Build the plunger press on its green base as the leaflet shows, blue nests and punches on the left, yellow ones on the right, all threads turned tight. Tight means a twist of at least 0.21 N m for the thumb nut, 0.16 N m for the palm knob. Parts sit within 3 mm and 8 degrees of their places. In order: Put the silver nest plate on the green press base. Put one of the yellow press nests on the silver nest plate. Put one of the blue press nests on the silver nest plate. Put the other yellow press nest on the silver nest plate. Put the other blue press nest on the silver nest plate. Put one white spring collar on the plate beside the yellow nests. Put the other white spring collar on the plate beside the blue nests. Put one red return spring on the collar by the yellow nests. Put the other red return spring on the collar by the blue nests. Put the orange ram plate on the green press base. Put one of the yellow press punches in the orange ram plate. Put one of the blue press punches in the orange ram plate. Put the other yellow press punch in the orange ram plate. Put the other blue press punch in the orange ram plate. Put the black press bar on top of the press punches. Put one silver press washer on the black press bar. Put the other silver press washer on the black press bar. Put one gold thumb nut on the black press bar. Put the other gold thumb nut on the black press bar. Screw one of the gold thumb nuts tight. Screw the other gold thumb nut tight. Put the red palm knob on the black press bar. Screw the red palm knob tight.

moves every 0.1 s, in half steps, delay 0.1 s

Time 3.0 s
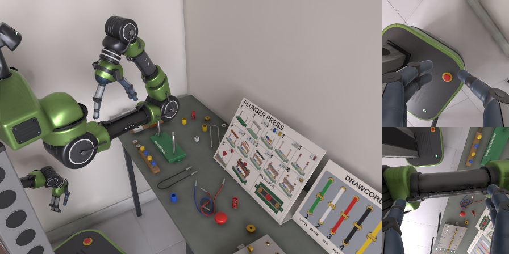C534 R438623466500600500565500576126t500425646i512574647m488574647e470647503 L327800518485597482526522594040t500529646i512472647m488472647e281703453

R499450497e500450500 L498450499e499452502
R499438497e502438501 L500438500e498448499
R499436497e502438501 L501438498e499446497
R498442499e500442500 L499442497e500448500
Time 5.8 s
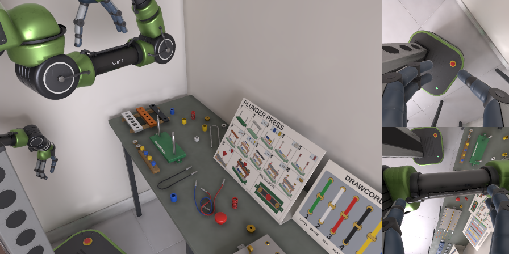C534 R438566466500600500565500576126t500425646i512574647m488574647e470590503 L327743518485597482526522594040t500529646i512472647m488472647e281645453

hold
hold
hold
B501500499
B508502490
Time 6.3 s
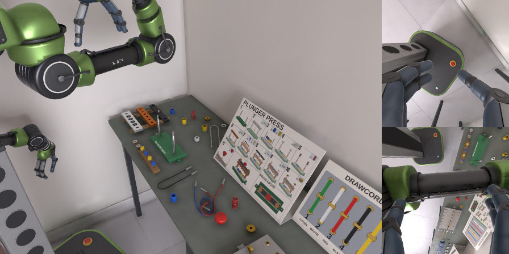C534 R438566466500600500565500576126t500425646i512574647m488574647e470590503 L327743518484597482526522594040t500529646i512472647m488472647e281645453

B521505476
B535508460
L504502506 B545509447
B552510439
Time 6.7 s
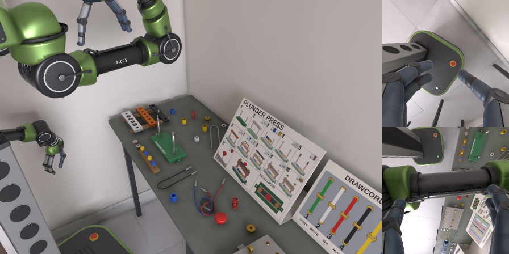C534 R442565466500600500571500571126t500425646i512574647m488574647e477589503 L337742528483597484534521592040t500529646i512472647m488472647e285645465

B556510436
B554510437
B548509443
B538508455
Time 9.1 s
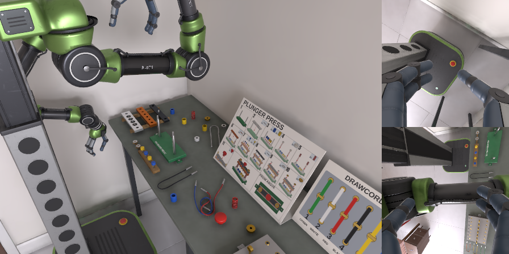C534 R457564482458590488574542552096t500443645i512556646m488556646e499604500 L375743557479597488556522580040t500529646i512472647m488472647e310645512

R466488645463502620500t500513500i500487500m500487500
R468492661460512618500t500512500i500488500m500488500
R471498674454520615500i500494500m500494500
R475510686451528609500t500502500
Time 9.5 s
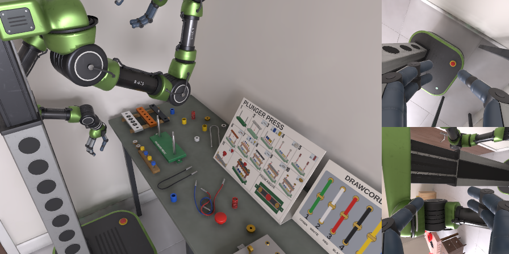C534 R450561507411538474528589536068t500457645i512542647m488542647e482631503 L375743558479597488556522580040t500529646i512472647m488472647e310645512

R479522693447534602500t500508499i500494499m500494499
R483536693445542592500t500518497i500486498m500486498
R485548692442546582500t500504500i500497500m500497500
R490562686441550571500t500494501i500503501m500503501
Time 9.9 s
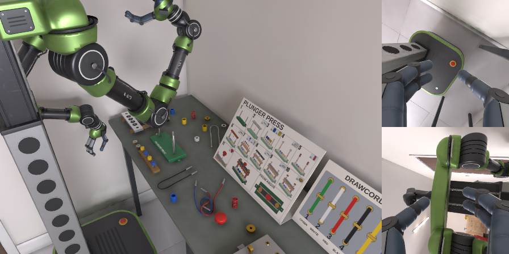C534 R447563539403476490475597506046t500470644i512533645m488533645e461651497 L375743557479597488556522580040t500529646i512472647m488472647e310645512

R492574680438552561500i500507501m500507501
R495588675437554553500
R498598667434554544500
R501612659431556538500
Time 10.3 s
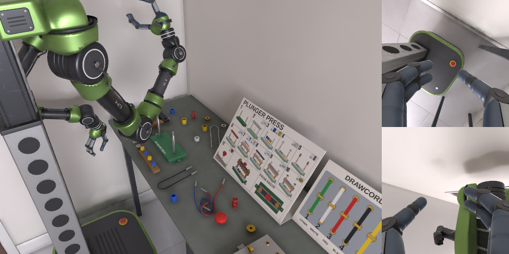C534 R446575571421447531442580486061t500460646i512539646m488539646e446662488 L375743557479597488556522580040t500529646i512472647m488472647e310645512

R502622649428554532500
R502634635426554525500
R501640621425550519500
R500638601428546513500
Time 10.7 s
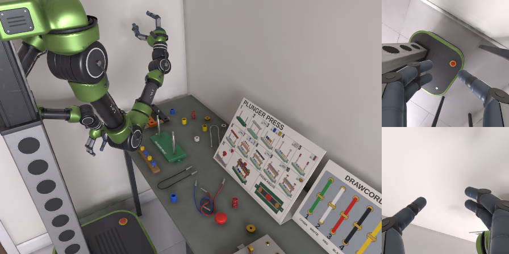C534 R447597598446457572423560478062t500460646i512539646m488539646e436667481 L375743557479597488556522580040t500529646i512472647m488472647e310645512

R498634584431540508500
R492638569431536506500
R484652563425532503500
R474666551417530500500
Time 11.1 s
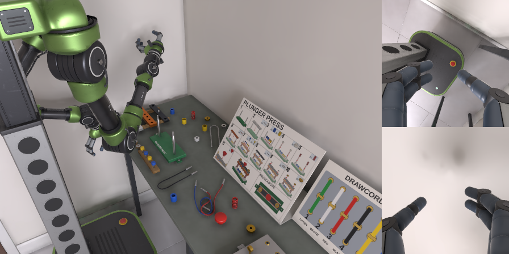C534 R447621613467488594415546475062t500460646i512539646m488539646e431668479 L375743557479597488556522580040t500529646i512472647m488472647e310645512

R465674536414528498500
R454676517410524493500
R446678497406518491500
R434674476403514488500
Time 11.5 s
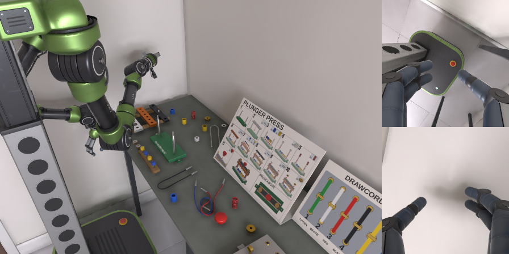C534 R441652619482536592411533469062t500460646i512539646m488539646e428667482 L375743557479597488556522580040t500529646i512472647m488472647e310645512

R425670457399508488500
R415658435397504486500
R410646415395500485500
R409622402399498484500
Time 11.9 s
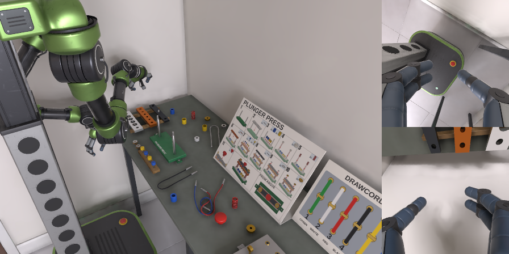C534 R429682611490581557411519458062t500460646i512539646m488539646e423665488 L375743558479597488556522580040t500529646i512472647m488472647e310645512

R417592401409496483500
R434562415427496487500
R454538434447496490500
R471520456465498494500
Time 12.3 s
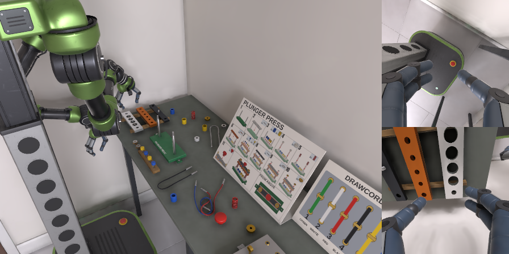C534 R416698595498599511413504451062t500460646i512539646m488539646e416661496 L375743558479597488556522580040t500529646i512472647m488472647e310645512

hold
hold
R500500498
hold
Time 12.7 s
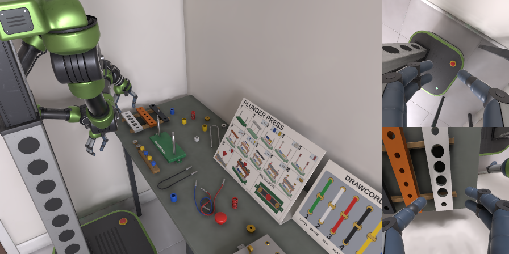C534 R413700591500600500414500450062t500460646i512539646m488539646e414659498 L375743558479597488556522580040t500529646i512472647m488472647e310645512

hold
R506516497t500503500i500498500m500498500
R511534493t500509499i500493500m500493500
R515552490t500504500i500497500m500497500
R515556490t500499500i500499500m500499500
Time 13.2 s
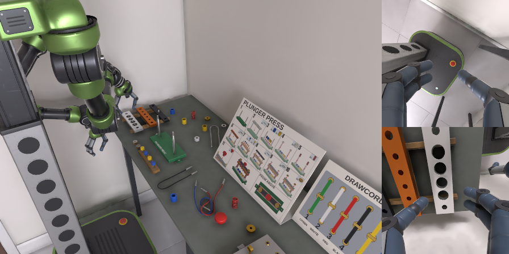C534 R414703590500600500414500450054t500465645i512536646m488536646e414659498 L375743558479597488556522580040t500529646i512472647m488472647e310645512

R515554490
R513548492
R509540495i500501500m500501500
R504532497
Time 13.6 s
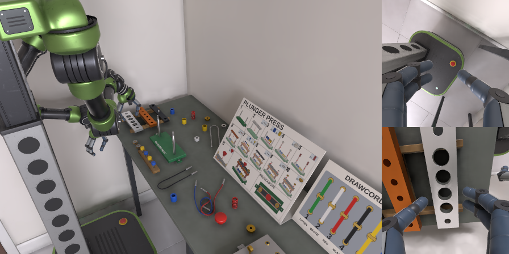C534 R416712589500600500414500450056t500463645i512536646m488536646e416661496 L375743557479597488556522580040t500529646i512472647m488472647e310645512

R502520498
R500510498
hold
hold
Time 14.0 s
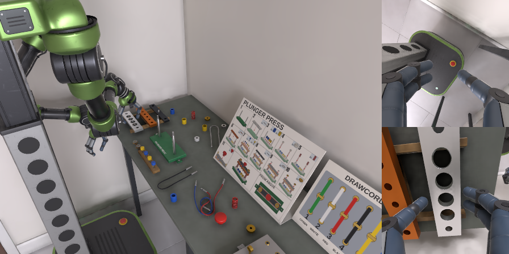C534 R417716589500600500414500450057t500462645i512536646m488536646e416661495 L375743558479597488556522580040t500529646i512472647m488472647e310645512

hold
hold
hold
R500498496
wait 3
Rt500504500i500496500m500496500
Rt500505500i500495500m500495500
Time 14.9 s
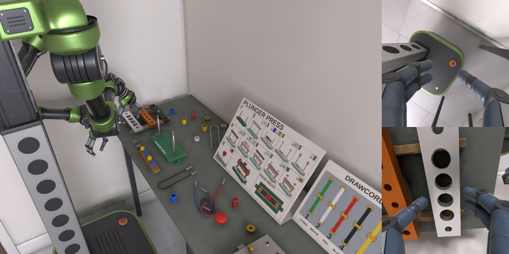C534 R417716589500600500414500450057t500462645i512536646m488536646e416661495 L375743557479597488556522580040t500529646i512472647m488472647e310645512

Rt500505500
Rt500505500i500495500m500495500
Rt500505500i500495500m500495500
Rt500505500i500495500m500495500
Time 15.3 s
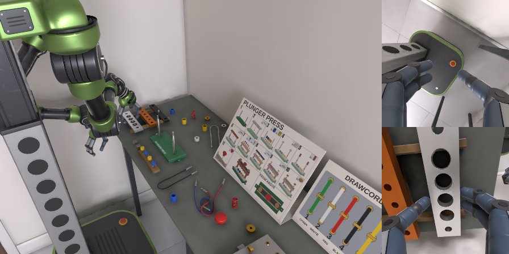C534 R417716589500600500414500450047t500468645i512531646m488531646e416661495 L375743558479597488556522580040t500529646i512472647m488472647e310645512

Rt500510497i500492498m500492498
Rt500521493i500484496m500484496
Rt500527490i500480494m500480494
Rt500523492i500481495m500481495
Rt500523492
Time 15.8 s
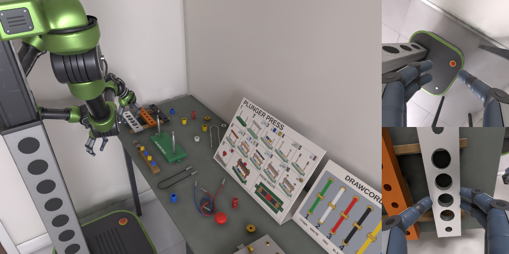C534 R417716589500600500414500450040t500472645i512529646m488529646e416661495 L375743558479597488556522580040t500529646i512472647m488472647e310645512

Rt500522493
R500494498t500521493i500482495m500482495
R505476493
R510456481t500520494
R526440455
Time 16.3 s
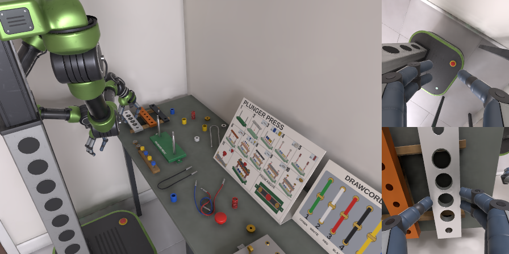C534 R417714588500600500414500450040t500472645i512529646m488529646e416661495 L375743558479597488556522580040t500529646i512472647m488472647e310645512

R541430426
R556430404
R561430395
R561432393
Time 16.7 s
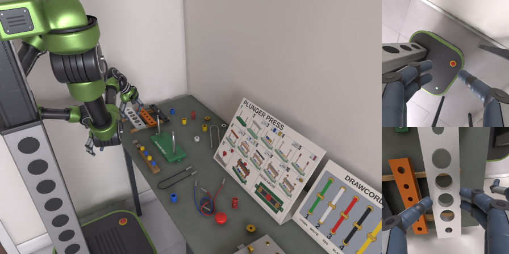C534 R424703577500600501414500450040t500472645i512529646m488529646e419666486 L375743558479597488556522580040t500529646i512472647m488472647e310645512

R561432393
R561432393
R561434393
R559436398
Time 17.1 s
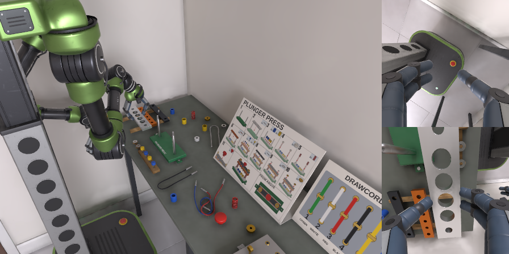C534 R434692559500600501414500450040t500472645i512529646m488529646e422670472 L375743557479597488556522580040t500529646i512472647m488472647e310645512

R554442406
R544452423
R533464442
R520478466
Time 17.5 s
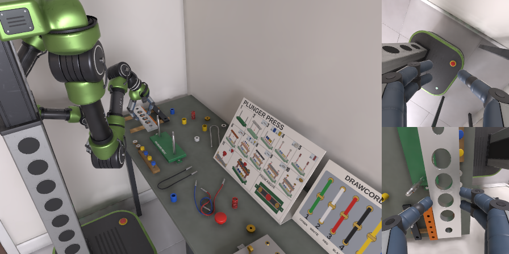C534 R443682544500600501414500450040t500472645i512529646m488529646e424672462 L375743557479597488556522580040t500529646i512472647m488472647e310645512

hold
hold
hold
hold
R520498498498500500500
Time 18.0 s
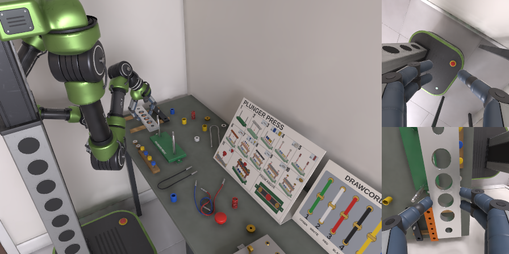C534 R444681541500600500414500450040t500472645i512529646m488529646e424672460 L375743557479597488556522580040t500529646i512472647m488472647e310645512

R545498495
R573498493496500500500
R588498492496500500500t500519494i500483495m500483495
R590498493496500500500
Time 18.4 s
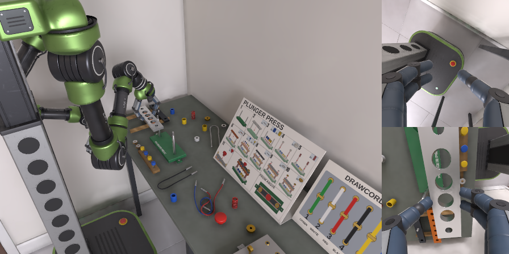C534 R450681541500600499414499450040t500472645i512529646m488529646e425672461 L375743557479597488556522580040t500529646i512472647m488472647e310645512

R580500492496500500500
R555508493
R533514496498500498500
R512520497
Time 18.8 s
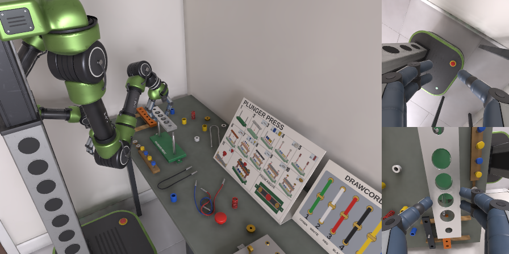C534 R464681539499600497414498450040t500472645i512529646m488529646e428672464 L375743557479597488556522580040t500529646i512472647m488472647e310645512

R504522498
R500526498
R500528498
R500530498
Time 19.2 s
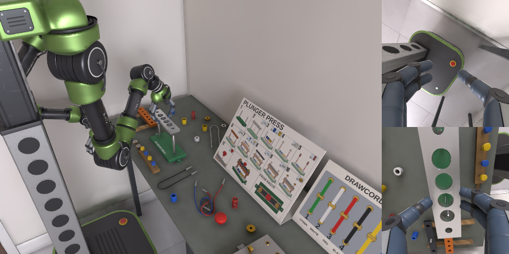C534 R466685539500600496414498450040t500472645i512529646m488529646e428672462 L375743557479597488556522580040t500529646i512472647m488472647e310645512

R498532498
R498534500
R498536500
R500550500
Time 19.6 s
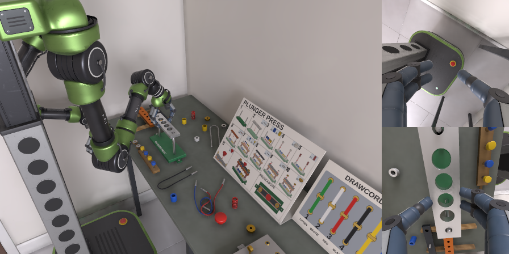C534 R466691539500600496414498450040t500472645i512529646m488529646e427672459 L375743557479597488556522580040t500529646i512472647m488472647e310645512

R500566498
R500580498
R500584498
R500582498
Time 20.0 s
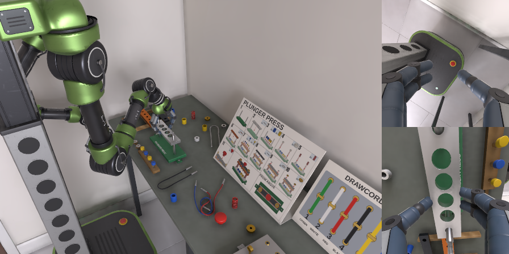C534 R466701539500600496414498450040t500472645i512529646m488529646e425673455 L375743557479597488556522580040t500529646i512472647m488472647e310645512

R500572498
R498556498
R498536500
R500518500
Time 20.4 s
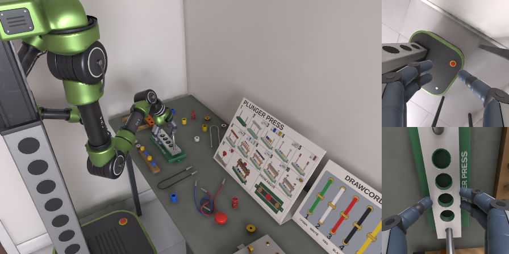C534 R466714539500600496413498450040t500472645i512529646m488529646e424673452 L375743557479597488556522580040t500529646i512472647m488472647e310645512

R500506500
hold
hold
Rt500510498i500491498m500491498 L500478500t500498500i500502500m500502500
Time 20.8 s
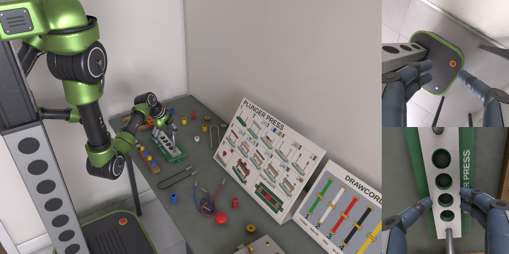C534 R466716539500600497414499450040t500472645i512529646m488529646e424673451 L375743557479597488556522580040t500529646i512472647m488472647e310645512

Rt500501500i500500501m500500501 L500452500t500493498i500505499m500505499
Rt500498500i500501500m500501500 L500416500t500497500i500502500m500502500
R500500498t500497500i500502500m500502500 L502392500t500501500
R500482498t500497500i500504500m500504500 L511376505t500503501
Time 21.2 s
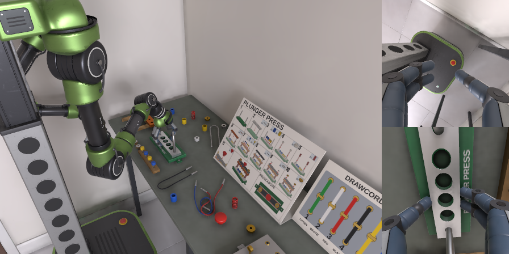C534 R466716539500600497414499450044t500470645i512531647m488530646e424673451 L375734557479597488556522580033t500525645i512475646m488475646e308643510

R506462503t500494500i500506500m500506500 L527374513500502498500
R532450520t500494500 L555390529502502496500
R562456540502502500500 L579412544502504496500
R588472557t500498501i500501500 L600442556503504494500
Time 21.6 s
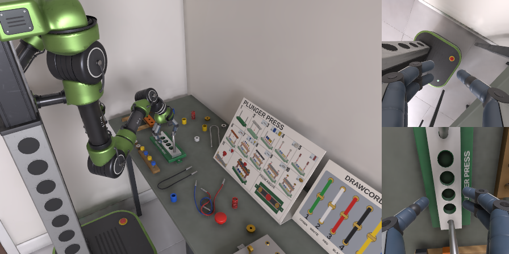C534 R468710541500600497414499450055t500464645i512536647m488535646e425673453 L380714560481598489557520580036t500527646i512474647m488474647e307640509

R603486567 L611464564503504494500
R608494570502500500500 L617480567503504492500
R610498570 L621486567503504492500
R610500570504500498500 L619486567503504492500
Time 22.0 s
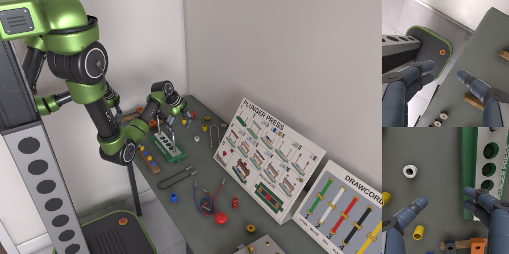C534 R485708552499600497413498450057t500463646i512536647m488536646e432671467 L399708571484598491560517578036t500527646i512474647m488474647e321655517

R609500568 L619486565505504493500
R603500565504502498500 L617486565505506491500
R595498560 L617486565505506491500
R577498548 L617486565505504491500
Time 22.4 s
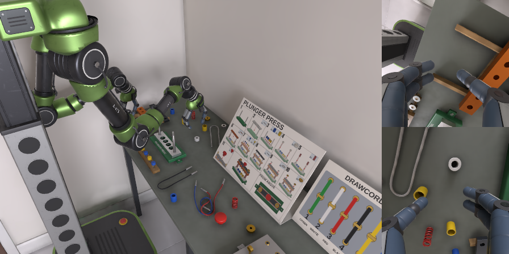C534 R503708564499600498413499451057t500463646i512536647m488536646e442665481 L419706583488599494563512577036t500527646i512474647m488474647e340667529

R556498535 L617486565505504491500
R532498520 L617486565505504493500
L617486565503504492500
L617484565503504490500
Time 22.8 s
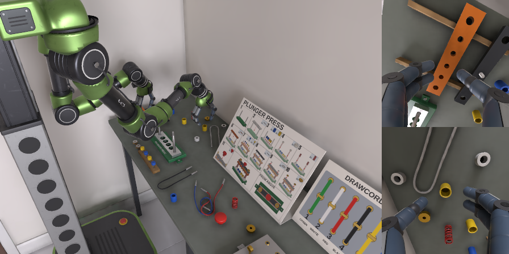C534 R513708570500600499413499451057t500463646i512536647m488536646e450660490 L439704594492600496565508576036t500527646i512474647m488474647e359672539

L617486565505504491500
R498500498502500500500 L615494564505506491500
L609504562505504491500
L587524549503504492500
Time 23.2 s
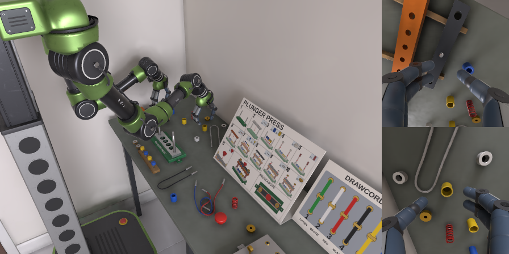C534 R513708570500600500413500451057t500463646i512536647m488536646e450660490 L459703606497600498567503574036t500527646i512474647m488474647e376672550

L560538534503502494500
L530534516
hold
L502504500
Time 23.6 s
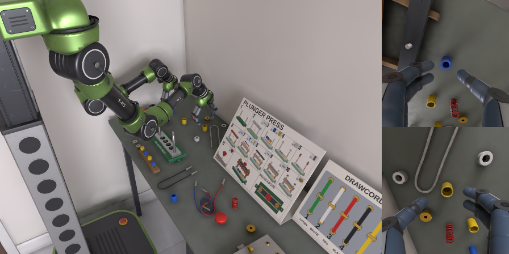C534 R513709570500600500413500451057t500463646i512536647m488536646e450660490 L470708611499600499568501573036t500527646i512474647m488474647e385671555

hold
hold
R500498498
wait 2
L498496496
R498498498
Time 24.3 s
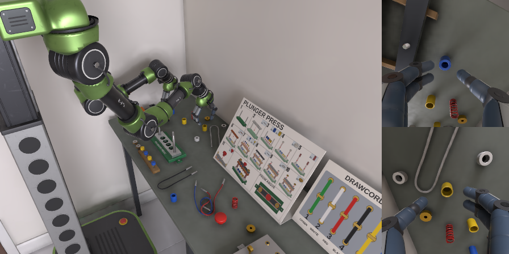C534 R513708570500600500413500451057t500463646i512536647m488536646e450660490 L470708612500600500568500573036t500527646i512474647m488474647e385671555

hold
hold
R498514498t500504500i500496500m500496501
R498528496t500512500i500488500m500488501
R498538496t500512500i500488500m500488500
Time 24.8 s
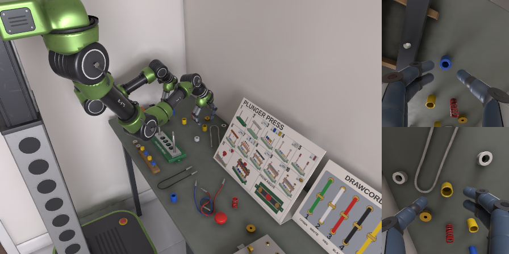C534 R513709570500600500413500451055t500463646i512536647m488536646e450660489 L470708611500600500568500573036t500527646i512474647m488474647e385671555

R498534498t500505499i500496499m500496499
R498528498t500515496i500488497m500489497
R498522498t500504499i500497499m500497499
R498514498t500511497i500491498m500491498
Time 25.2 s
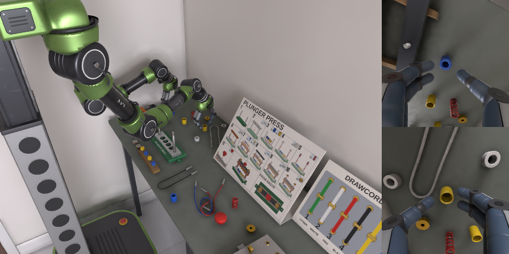C534 R513715570500600500413500451033t500475645i512525646m488525646e450660489 L470708611500600500568500573036t500527646i512474647m488474647e385671555

Rt500495502i500502502m500502502
hold
Ri500504501m500504501
Ri500502500m500502500
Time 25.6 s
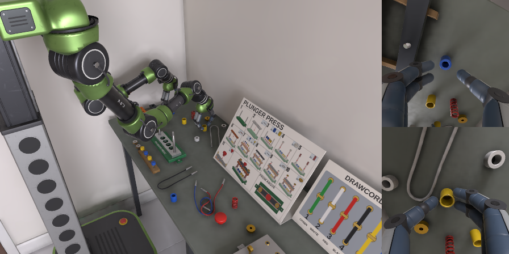C534 R513717570500600500413500451026t500478645i512522646m488522647e450660489 L470708611500600500568500573036t500527646i512474647m488474647e385671555

hold
Rt500505500i500495500m500495500
Ri500495500m500495500
Rt500505500i500495500m500495500
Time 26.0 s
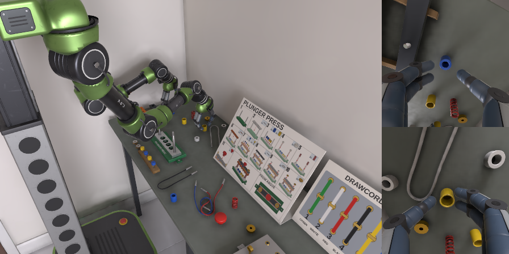C534 R513717570500600500413500451026t500478646i512521647m488521647e449660489 L470708611500600500568500573036t500527646i512474647m488474647e385671555

Rt500504500i500495500m500495500
Rt500507498i500495499m500495499
Rt500502500i500498500m500498500
Rt500504499i500497499m500497499
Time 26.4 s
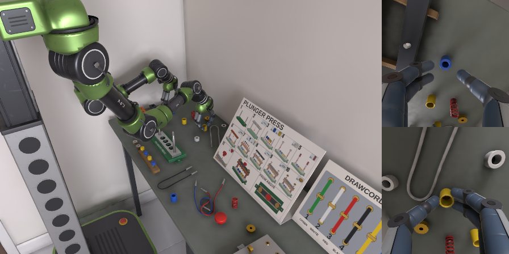C534 R513717570500600500413500451016t500483645i512516646m488517646e449660489 L470708611500600500568500573036t500527646i512474647m488474647e385671555

Rt500508497i500494498m500494498
Rt500510496i500492497m500492497
Rt500508497i500493498m500493498
R497490496
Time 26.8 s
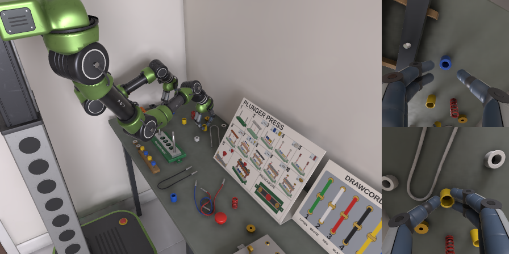C534 R513717570500600500413500451014t500485645i512516646m488516646e449660489 L470708611500600500568500573036t500527646i512474647m488474647e385671555

R489472489
R473460471t500506498
R448460443i500494498m500494498
R425468420500498500500t500505498
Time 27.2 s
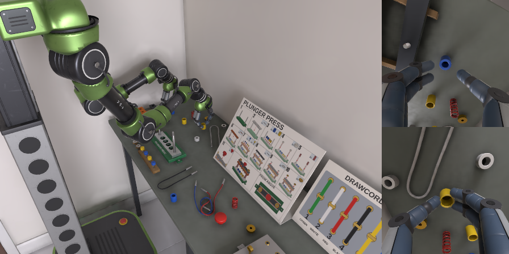C534 R510713567500600500413500451014t500484645i512516646m488516646e448662487 L470708611500600500568500573036t500527646i512474647m488474647e385671555

R413474407i500495498m500495498
R407476402
R407478400
R407478400t500507498i500494498m500495498
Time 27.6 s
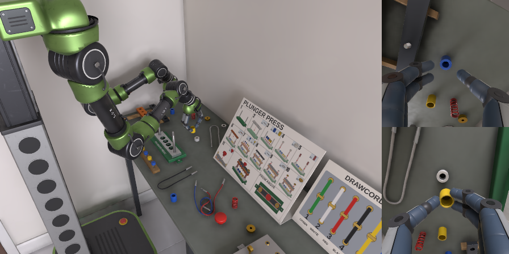C534 R496708552500600501413501451015t500484645i512515646m488516646e438669473 L470708611500600500568500573036t500527646i512474647m488474647e385671555

R407480400498498500500t500508498m500494498
R409480400
R407482402
R416490409t500507497
